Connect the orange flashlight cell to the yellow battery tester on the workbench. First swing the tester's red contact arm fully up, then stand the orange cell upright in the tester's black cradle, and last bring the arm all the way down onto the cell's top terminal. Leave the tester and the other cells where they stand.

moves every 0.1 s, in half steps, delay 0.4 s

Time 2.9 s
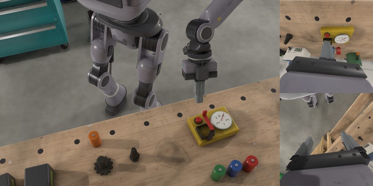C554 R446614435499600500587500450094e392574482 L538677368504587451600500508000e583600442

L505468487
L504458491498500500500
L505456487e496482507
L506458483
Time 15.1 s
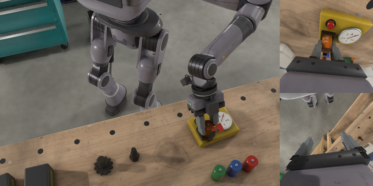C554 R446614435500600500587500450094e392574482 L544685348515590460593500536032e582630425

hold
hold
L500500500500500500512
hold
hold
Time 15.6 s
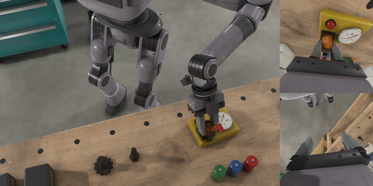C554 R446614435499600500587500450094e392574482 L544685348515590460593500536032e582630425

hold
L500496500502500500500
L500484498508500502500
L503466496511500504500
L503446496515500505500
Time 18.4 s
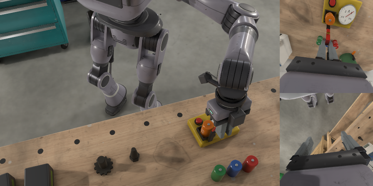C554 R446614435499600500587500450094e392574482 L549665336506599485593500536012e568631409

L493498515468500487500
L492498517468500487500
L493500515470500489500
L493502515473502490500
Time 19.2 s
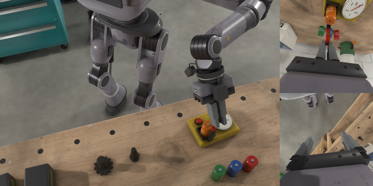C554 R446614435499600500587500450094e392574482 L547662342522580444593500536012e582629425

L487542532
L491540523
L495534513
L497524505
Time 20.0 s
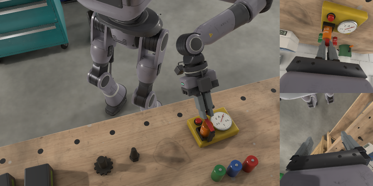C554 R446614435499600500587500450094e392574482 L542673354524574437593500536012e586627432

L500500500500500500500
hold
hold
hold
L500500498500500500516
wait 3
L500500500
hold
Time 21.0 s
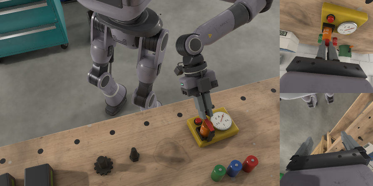C554 R446614435499600500587500450094e392574482 L542673354524574437593500536012e586626432

L500496502502500500500
L496484509510500502500
L492468519515500505500
L488450530523500509500
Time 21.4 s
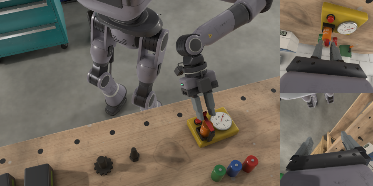C554 R446614435499600500587500450094e392574482 L542673354524574437593500536028e586626432

L486434538528498512500
L482426545530498512500
L482428545530500511500
L484442537525500509500
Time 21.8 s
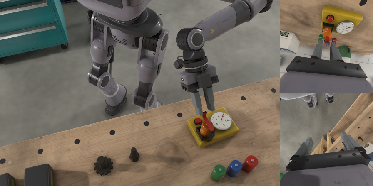C554 R446614435499600500587500450094e392574482 L541670356522578442593500536028e586626432

L489462524517500506500
L496482511510500502500
hold
L500500500
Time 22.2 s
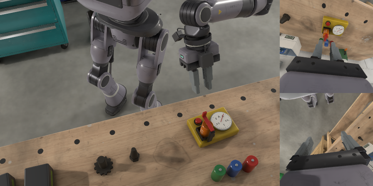C554 R446614435499600500587500450094e392574482 L537653367514592462593500536028e584627428

hold
hold
hold
hold
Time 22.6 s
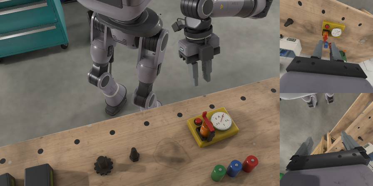C554 R446614435499600500587500450094e392574482 L536649369512594468593500536028e582627425

hold
hold
hold
hold
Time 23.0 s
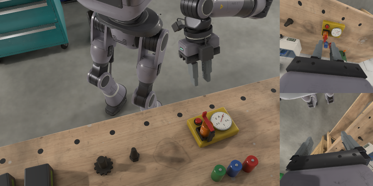C554 R446614435499600500587500450094e392574482 L536649369512594468593500536028e582627425

hold
hold
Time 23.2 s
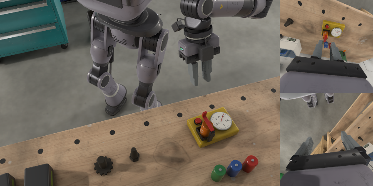C554 R446614435499600500587500450094e392574482 L536649369512594468593500536028e582627425

hold
hold
hold
hold
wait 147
done
